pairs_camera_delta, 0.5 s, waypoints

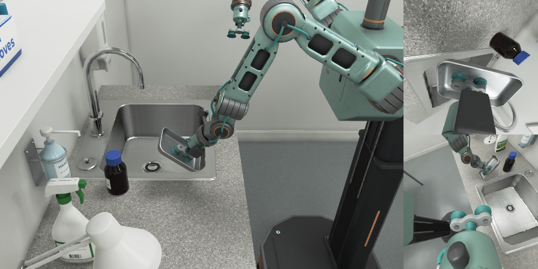R 128 -342 1323, -11 98 -17, -99 -10 8, 40. L -65 65 1209, -66 50 56, -75 -49 -44, 0. Camera 861, 1 -82 -58

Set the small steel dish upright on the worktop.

R: position x=+0 y=+0 z=+0 | L: position x=+74 y=+124 z=-119 rotation rx=-9.3 ry=+17.7 rz=-25.5
